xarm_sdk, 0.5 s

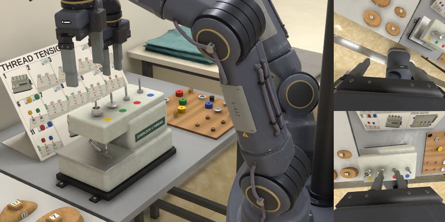R 525 -141 283, 0 0 -100, -34 -94 0, 34. L 424 222 430, 0 0 -100, 0 -100 0, 110. Base. Camera -12 1118 808, 27 -86 -43, -96 -28 -3
right.set_servo_cartesian([524.7, -140.7, 282.8, -179.9, -0.2, -20.2])
right.set_gripper_position(267)
left.set_servo_cartesian([424.2, 222.4, 429.8, 179.9, 0.1, 0.0])
left.set_gripper_position(850)
base.move(0.0, 0.0, 0.0)

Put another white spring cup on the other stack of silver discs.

right.set_servo_cartesian([514.7, -264.1, 258.6, -180.0, -0.2, -20.2])
left.set_servo_cartesian([424.2, 222.3, 429.9, 180.0, 0.1, 0.0])
